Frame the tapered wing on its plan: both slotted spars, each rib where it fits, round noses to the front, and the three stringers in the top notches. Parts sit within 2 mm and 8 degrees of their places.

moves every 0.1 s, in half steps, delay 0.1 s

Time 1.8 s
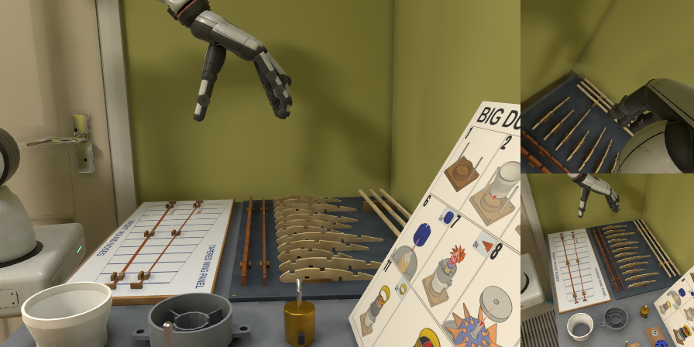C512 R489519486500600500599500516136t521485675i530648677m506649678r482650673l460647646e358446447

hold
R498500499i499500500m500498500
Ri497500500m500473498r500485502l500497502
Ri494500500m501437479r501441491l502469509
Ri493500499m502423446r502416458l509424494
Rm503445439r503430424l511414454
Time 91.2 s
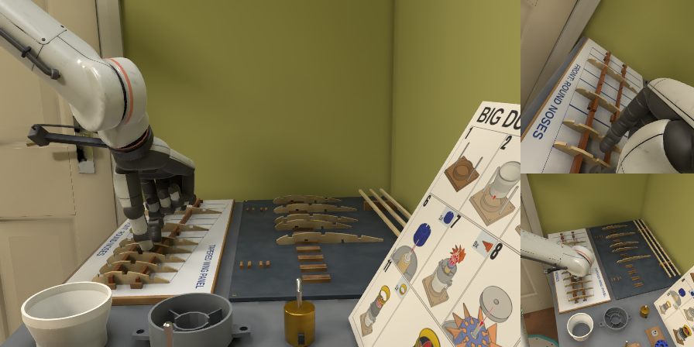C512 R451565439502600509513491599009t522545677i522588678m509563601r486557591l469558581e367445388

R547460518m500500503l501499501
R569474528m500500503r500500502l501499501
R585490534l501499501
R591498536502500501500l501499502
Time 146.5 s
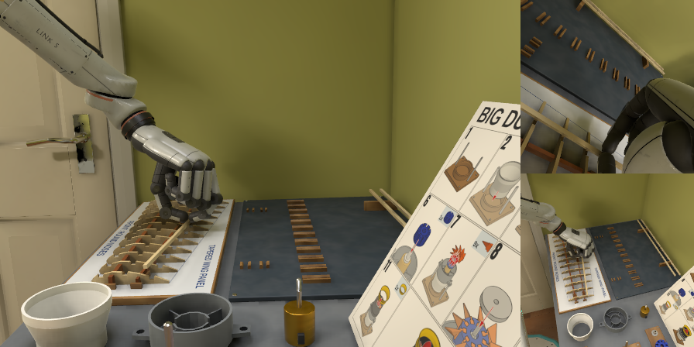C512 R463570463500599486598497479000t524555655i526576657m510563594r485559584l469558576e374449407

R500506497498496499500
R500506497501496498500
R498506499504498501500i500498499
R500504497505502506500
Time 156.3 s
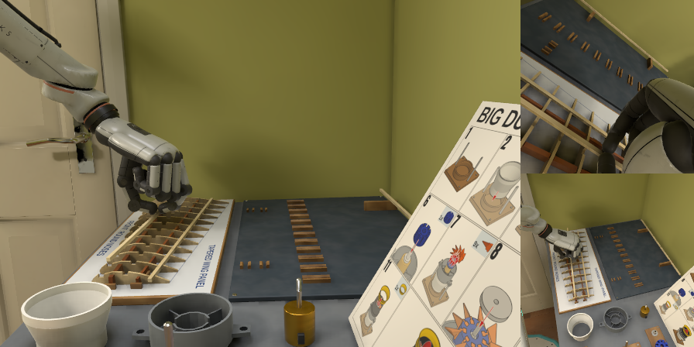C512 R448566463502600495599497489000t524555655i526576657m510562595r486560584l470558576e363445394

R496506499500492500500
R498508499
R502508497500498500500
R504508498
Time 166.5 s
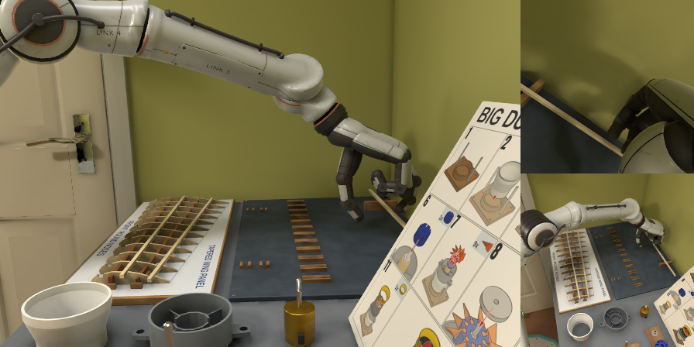C512 R554566463509600500600491499032t523528664i523602660m509562605r486557594l470556584e423482416

R500494497500500497500t501504490i502489496
Rt501508494i501491499
R500498500497500498500t501512495i501489500
R501500498497500498500i500495500
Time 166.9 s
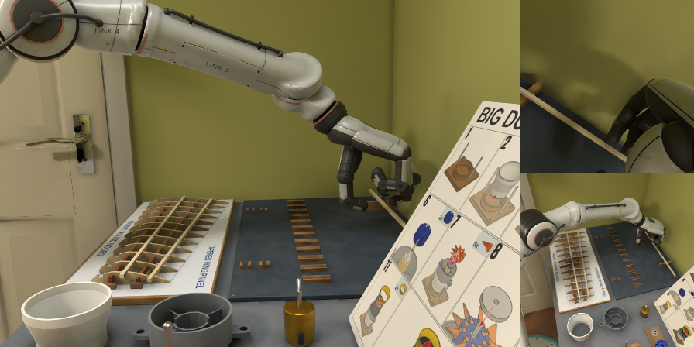C512 R555566463510599499599490499018t523537655i525590657m509562605r486557594l470556584e423482416

R501500498498502496500t501506500i501495500
R502498497498502496500t501506500i501496500
R503498500498500496500t500508500
R503498500495500496500t500502498i500494498m500500499r500500499l500500499
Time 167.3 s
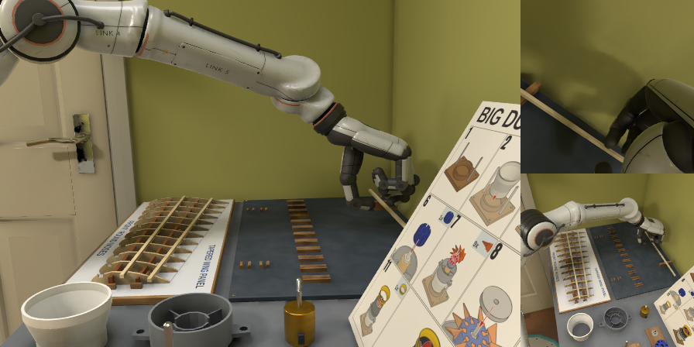C512 R556566463513599497599487498006t524546655i526584657m509562605r486557594l470556584e423483417

R501500498495502496500t500499500i500499500m500500501r500501500l500500501
R504500498496502495500t500502500m500500501
R505500496496502495500t501506498i501495498m500500499r500500499l501500499
R504500498496502495500t500502500i499501500m500501500r500499500l501500500
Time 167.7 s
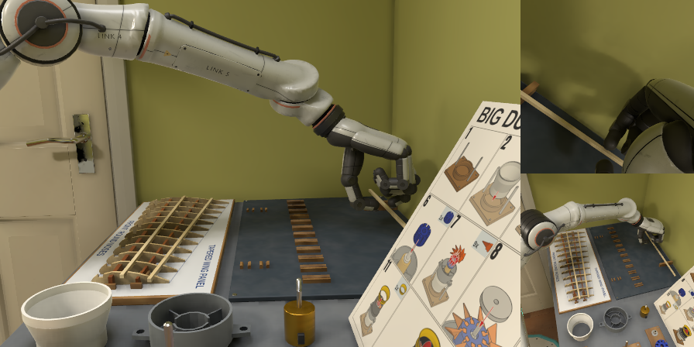C512 R557566462516599494599484497002t524548654i526582656m509561605r486557593l470556585e423484418

R504500498495502494500t500501500
R505500496495502494500i499503501m500500501r500500501
R507500498495502494500
R506498499495502494500
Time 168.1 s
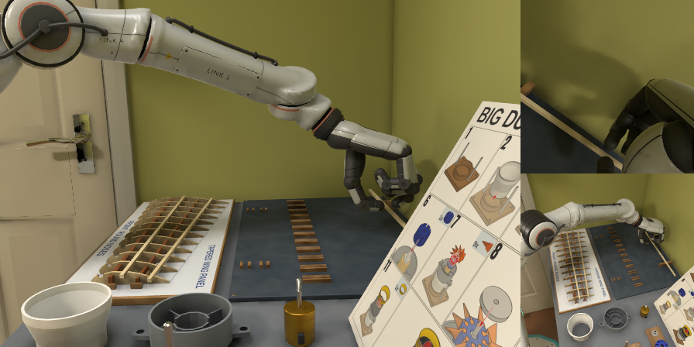C512 R559567462520597490598480496002t524550654i525583656m509562605r486557594l470555585e424485419

R506498499495502494500
R506498499495502494500
R507500498493502492500
R507500498493502492500
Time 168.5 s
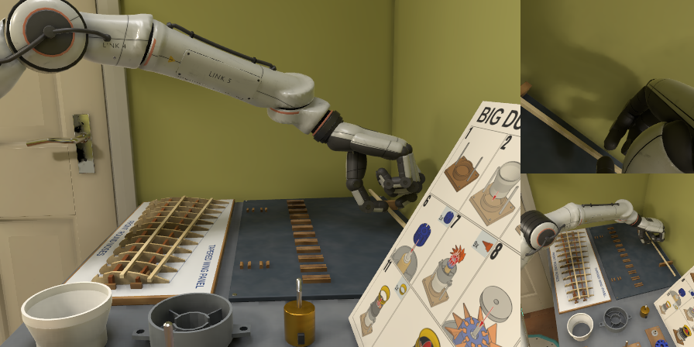C512 R561567462524596485597475496002t524550654i525583656m509562605r486557594l470555585e424486421

R507500498495502494500
R502498497496502495500
hold
R498498499
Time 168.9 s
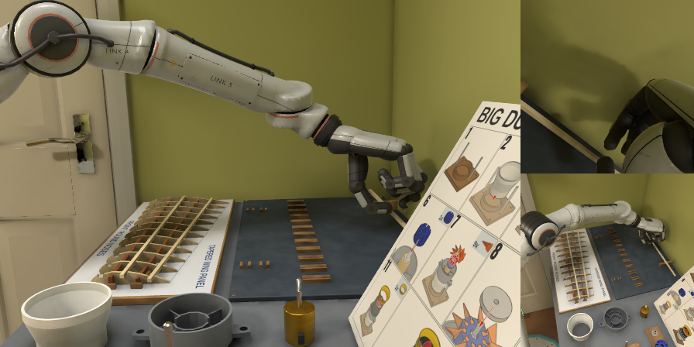C512 R562567462527595482596471495002t524550654i525583656m509562605r486557594l470555585e424487422

hold
hold
R498502499
R500508497
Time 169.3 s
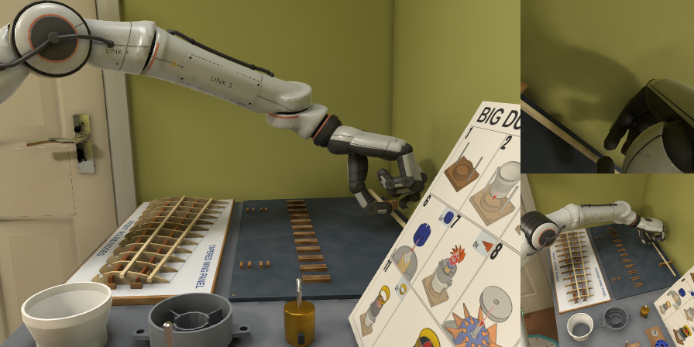C512 R562568462527595482596471495002t524550654i525583656m509562605r486557594l470555585e424488422

R500510497
R500508497
R498508499
R498508499
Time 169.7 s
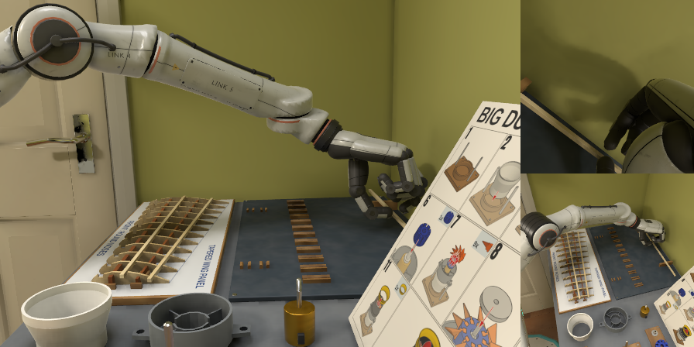C512 R562570462527595482596471496002t524550654i525583656m509562605r486557594l470555585e425489422

R497504498
R497500498
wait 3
Rt500502500i501498500m499500500
Rt500505500i501495500
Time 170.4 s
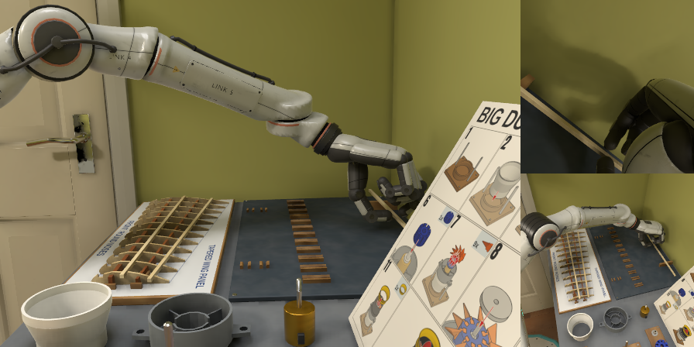C512 R562571462527595482596471496001t524550654i526583656m509562605r486557594l470555585e425489423

hold
Rt500504500i501495500
Rt500503500i501495500
Rt500503500i501495500
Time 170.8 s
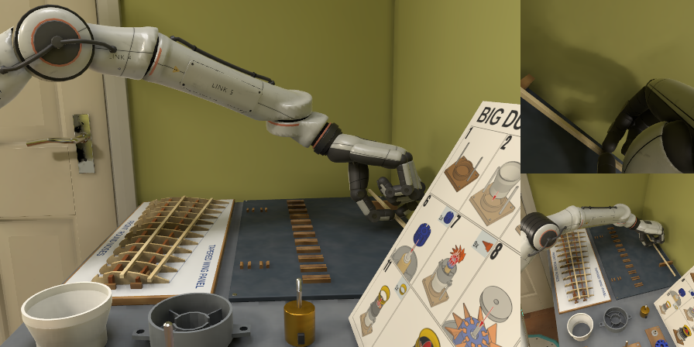C512 R562571462527595482596471496000t525555654i527577657m508561605r486557594l470555585e425489423

R500496497t500499500i499499499m501500500
R500486497t500502498i499498497m501500497r500501497l500500498
R497474498m501500495r500500496l500500496
R484458498t500503498i500497499r500500496l501500496
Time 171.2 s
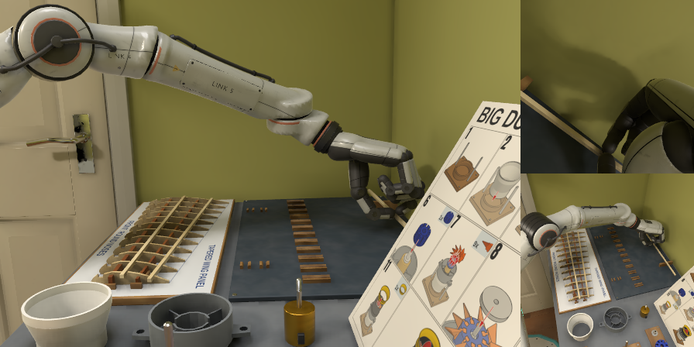C512 R562568462528594482596471495000t524554654i526576656m509562602r486557591l470556583e424488422

R468454499m500500495r500500496l501501496
R440462500502500501500m500500495r500500496l501501496
R412480501502500504500r500501496
R396492499502502507500m500501497r500501497l500501497
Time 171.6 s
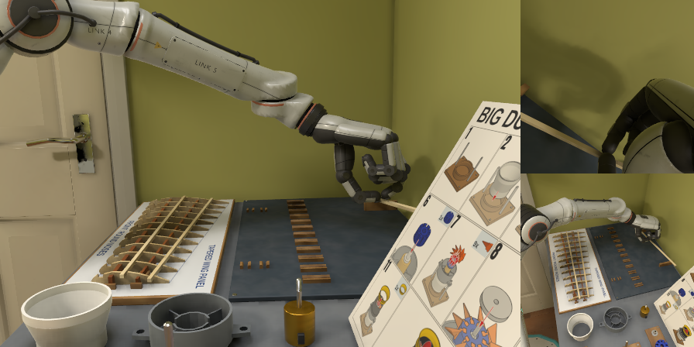C512 R550561462527595484596472496000t524554654i526576657m510562596r486557586l470557578e415475420

R397498497503502510500
R397500497503500510500r499502498
R397500497503502510500
R396498499504502511500
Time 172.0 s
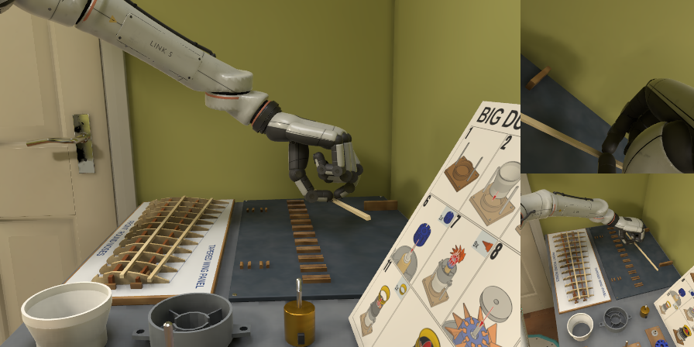C512 R527561462523596486597476494000t524554654i526576657m510563595r486559584l469558576e402463416

R397498497503502512500
R397498497503500512500
R396500499505500514500
R398500498503502512500
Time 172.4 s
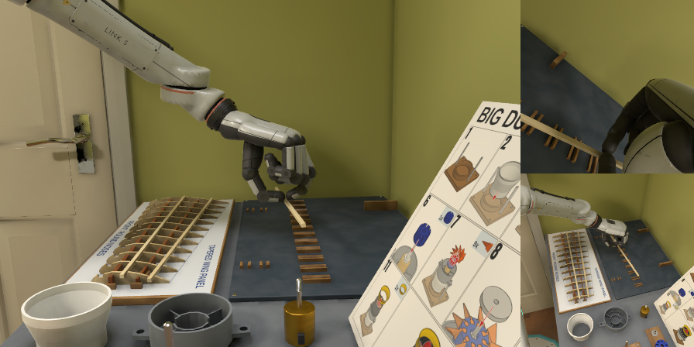C512 R505561462517598489598482493000t524554654i526576657m510563595r486559584l469558576e389454411

R396500499503502512500
R396498499504502511500
R396498499504500511500
R398500498504500511500
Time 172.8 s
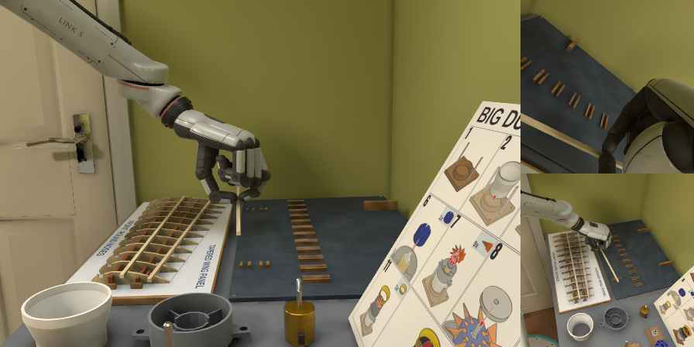C512 R482561463511599492599488492000t524554654i526576657m510563595r486559584l469558576e376448404

R398500498503502512500
R397500500502502511500
R397500500503500510500
R398500498
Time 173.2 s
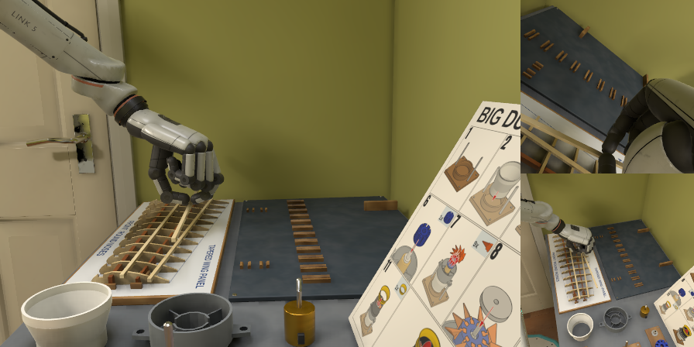C512 R459561463506600495599493491000t524554654i526576657m510563595r486559584l469558576e365445396

R400500499501500508500
R414504500
R433510499
R458518499
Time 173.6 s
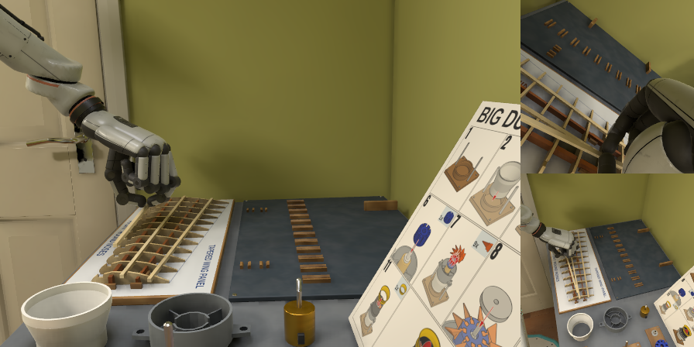C512 R441562463504600496600495491000t524554654i526576657m510563595r486559584l469558576e358445389

R480520500
R494514501500500503500
hold
hold
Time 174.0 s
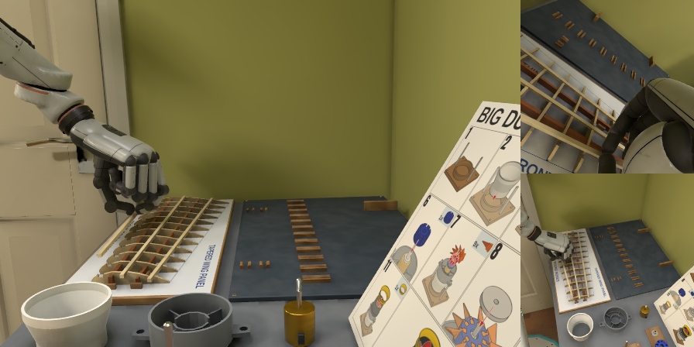C512 R438565463503600495600496491000t524554654i526576657m510563595r486559584l469558576e359445390

hold
R498500499
R494502498500504500500
R492506497500506500500
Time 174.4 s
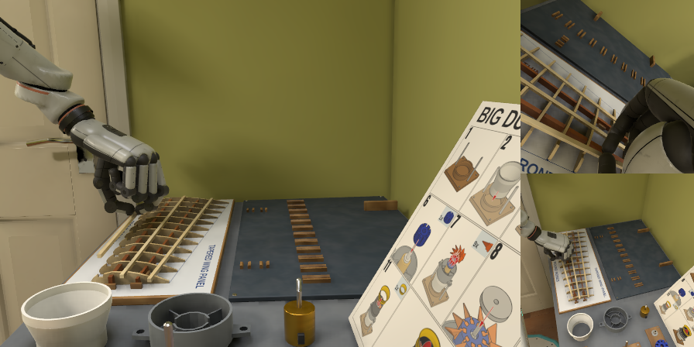C512 R437566463503600495599497490000t524554654i526576657m510563595r486559584l469558576e359445390

R494506498500506500500
R497508498500504500500
R498508499
R501508498
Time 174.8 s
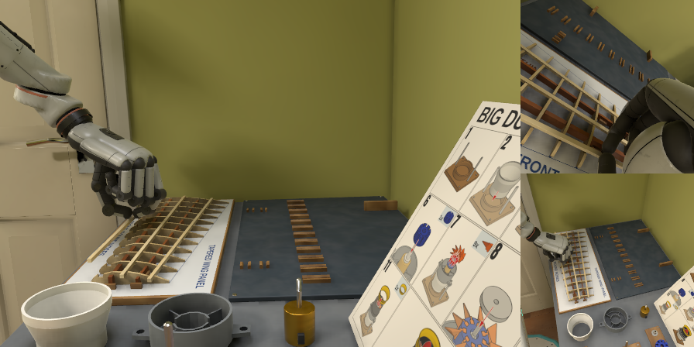C512 R437567463503600495599496487000t524554654i526576657m510563595r486559584l469558576e360445391

R504508498
R505510496
R504508498
R504506498500498500500
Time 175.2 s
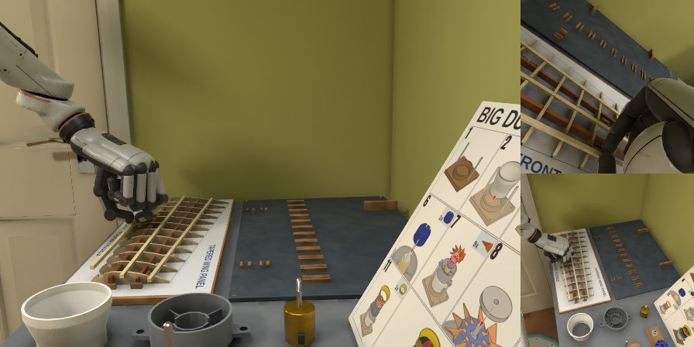C512 R437570463503600495599497487000t524554654i526576657m510563595r486559584l469558576e361445393

R504504498
R504506498503498500500
R501506498505500494500
R500506497505500486500
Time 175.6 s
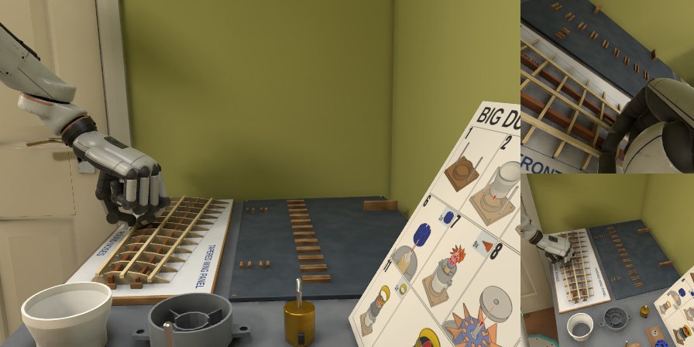C512 R438571463505600497599495488000t524554654i526576657m510563595r486559584l469558576e361445393

R498502499504500488500
hold
hold
hold
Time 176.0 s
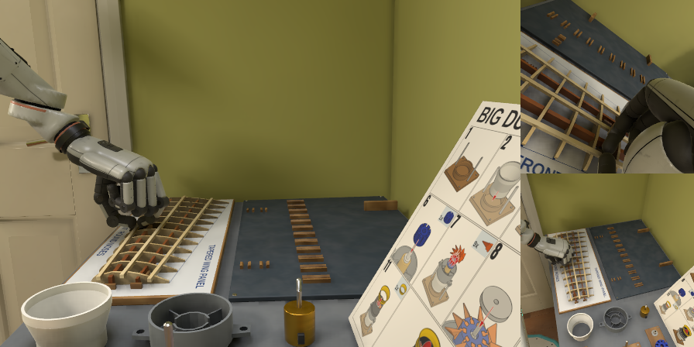C512 R438572463510600498599490488000t524554654i526576657m510563595r486559584l469558576e361445393

hold
Rt500502499i500499499
R500498497t500501500i500499500
R500496497t500499500i500501500
R500494497t500498500i500502500
R500488497t500497500i500503500
R498480499t500493500i499508500m500500503r500499503l500499502
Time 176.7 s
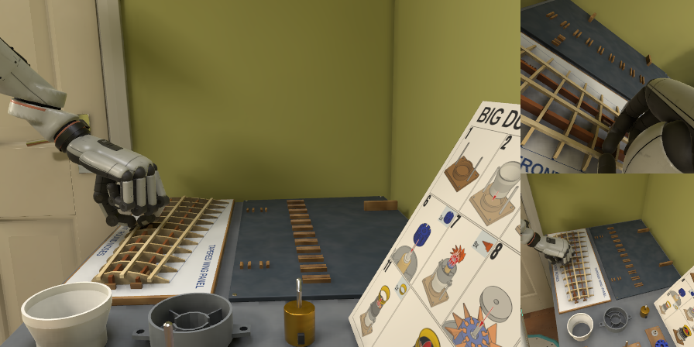C512 R438570463510600498599490488000t524553654i526578657m510563595r486559584l469558576e360445392

R500468500499500502500t500488501i498513500m500498505l501497504
R501458498499498504500t500484503i498516500m500498506l501497504
R502442497503494510500t499486502i498515500m499498505r500500503l501498504
R502424497502492514500m499501505r500500503
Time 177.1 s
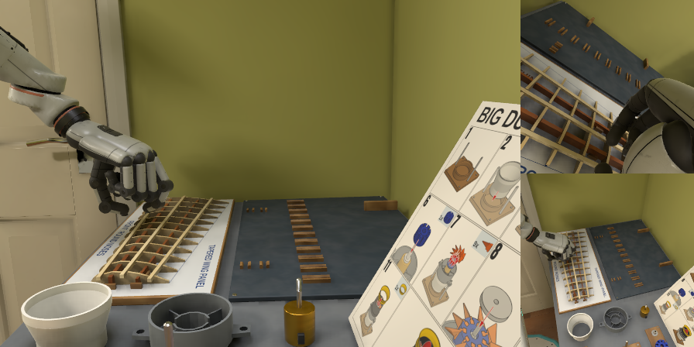C512 R438562463506600499599494490020t524536657i524595657m509561601r486558588l470554580e357445386

R502414504502490517500t500497499r500500503l501500502
R498418513501490518500t500500498m500501503r500500503l501501502
R493434530501492516500r500500503
R487458543500494513500r500500503l500501502
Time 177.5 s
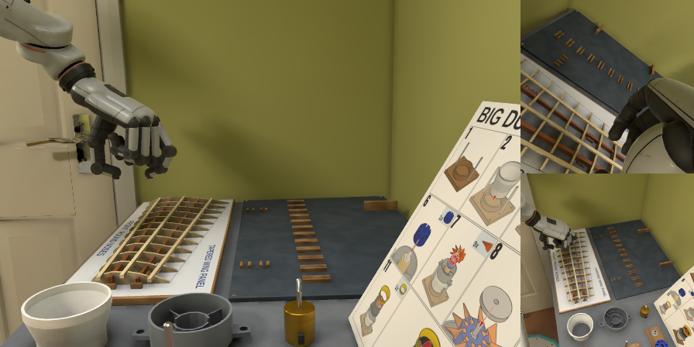C512 R437544466495600500600505497026t523534655i523600657m509562605r486558592l470555583e353445381

R487482543501496508500r500499502
R491496531
R495498516
hold
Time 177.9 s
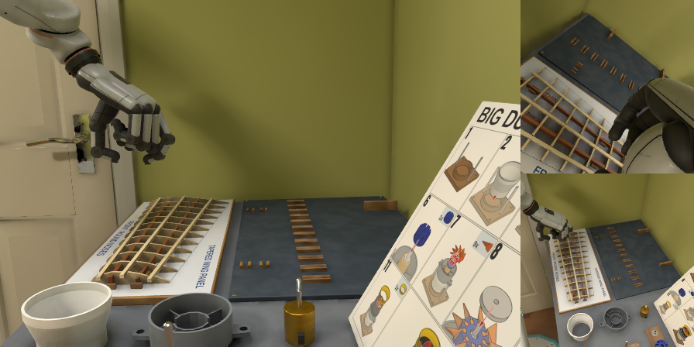C512 R435542474491600500600509499025t523534655i523600657m509562606r486557594l470555585e356445385

hold
hold
hold
hold
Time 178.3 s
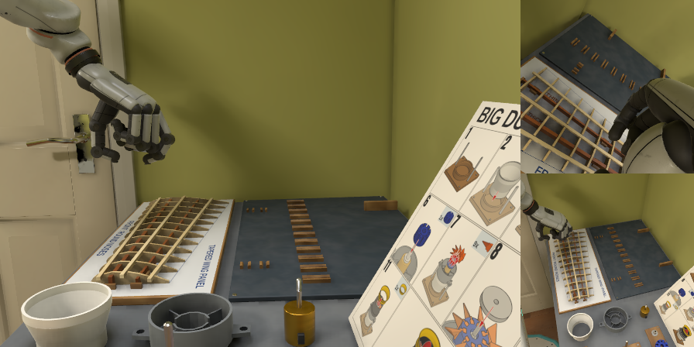C512 R435542474491600500600509499025t523534655i523600657m509562606r486557594l470555585e356445385

hold
hold
hold
hold
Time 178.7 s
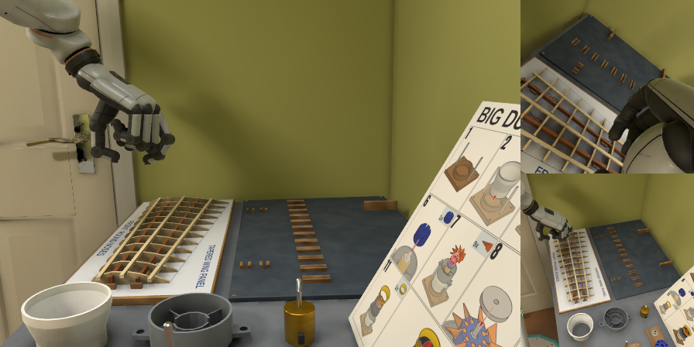C512 R435542474491600500600509499025t523534655i523600657m509562606r486557594l470555585e356445385

hold
hold
hold
hold
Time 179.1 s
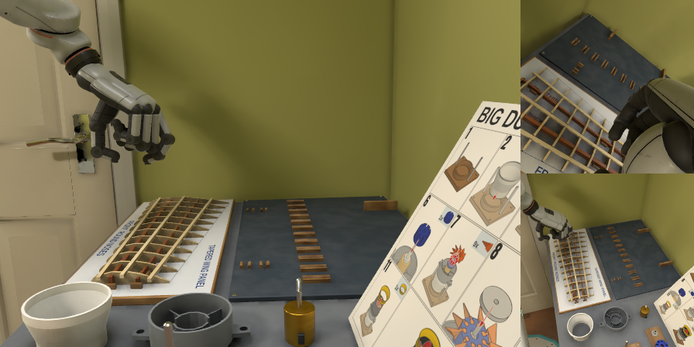C512 R435542474491600500600509499025t523534655i523600657m509562606r486557594l470555585e356445385

done
